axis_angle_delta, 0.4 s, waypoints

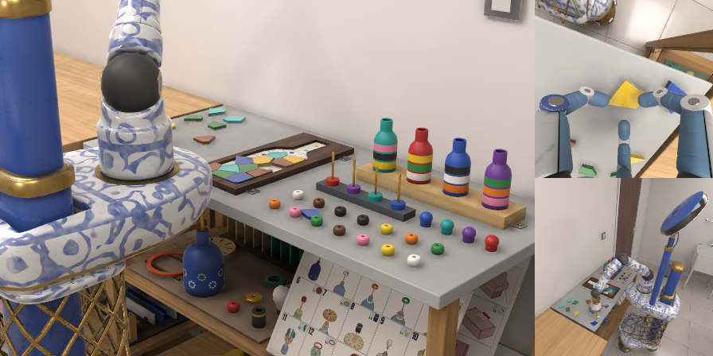R 339 418 26, -1 -1 -100, 19 98 -1, 44, tips 0 -30 133, 26 15 132, -25 15 132. Base. Camera -812 -1275 708, 64 67 -36, 72 -69 0

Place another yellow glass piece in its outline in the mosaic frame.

position: -0.4 1.0 0.0; rotation: 0.98 -0.18 -0.06 0.4; gripper: 4.4; thumb: 0.0 0.0 0.0; index: 0.0 0.0 -0.1; middle: 0.1 0.0 -0.1
base: 0.0 0.0 0.0
